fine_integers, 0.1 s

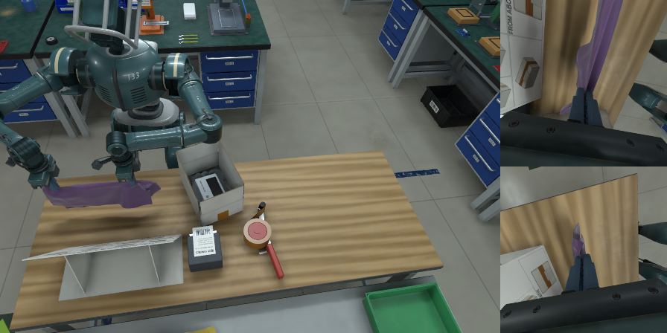R 472 -190 198, -1 -1 -100, -99 -16 2, 2. L 436 76 198, 0 0 -100, -99 -15 0, 2. Base. Camera 1103 461 1167, -61 4 -79, -1 100 5
47229,-19010,19763,23744,-20277,-22,239,43606,7562,19777,23808,-20456,28,230,0,0,0

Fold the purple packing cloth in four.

48415,-19247,19213,23729,-20262,-10,0,44825,7415,19227,23765,-20510,13,149,-3,12,0
